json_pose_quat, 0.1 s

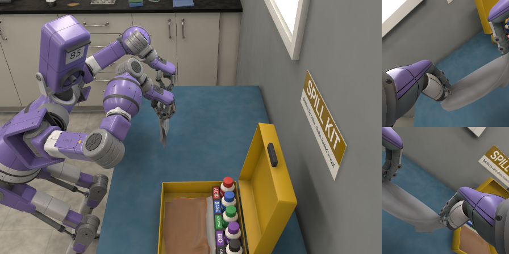R 507 -75 1022, 0 0 -100, 100 0 0, 0, tips 14 36 123, 25 47 124, 5 50 123, -10 43 56. L 508 106 1021, 0 0 -100, -100 1 0, 0, tips 19 -40 123, 23 -54 124, 7 -48 126, -10 -44 55. Base. Camera 598 -1178 1838, 0 78 -62, 100 -1 0
{"right": {"position": [0.507, -0.075, 1.022], "rotation": [0.001, 0.708, 0.706, 0.002], "gripper": 0.000, "thumb": [0.014, 0.036, 0.123], "index": [0.025, 0.047, 0.124], "middle": [0.005, 0.050, 0.123], "ring": [-0.010, 0.043, 0.056]}, "left": {"position": [0.508, 0.106, 1.021], "rotation": [0.002, -0.704, 0.711, 0.000], "gripper": 0.000, "thumb": [0.019, -0.040, 0.123], "index": [0.023, -0.054, 0.124], "middle": [0.007, -0.048, 0.126], "ring": [-0.010, -0.044, 0.055]}, "base": [0.000, 0.000, 0.000]}

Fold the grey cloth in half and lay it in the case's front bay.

{"right": {"position": [0.507, -0.075, 1.021], "thumb": [0.017, 0.053, 0.117], "index": [0.020, 0.037, 0.120], "middle": [0.005, 0.045, 0.121]}, "left": {"thumb": [0.017, -0.058, 0.116], "index": [0.022, -0.049, 0.122], "middle": [0.005, -0.038, 0.120], "ring": [-0.010, -0.043, 0.056]}, "base": [-0.004, -0.037, 0.000]}
